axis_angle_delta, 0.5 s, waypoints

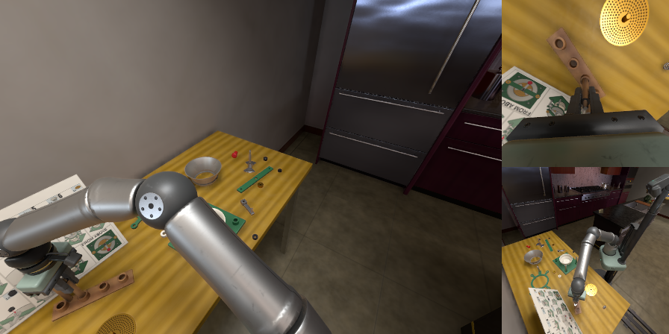R 392 531 90, 0 0 -100, -97 23 0, 14. Base. Camera 16 128 703, 75 -21 -62, -26 -96 0

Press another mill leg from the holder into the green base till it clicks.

position: 1.9 -3.3 4.3; rotation: -0.12 -0.13 0.98 0.3; gripper: 0.0
base: 0.0 0.0 0.0
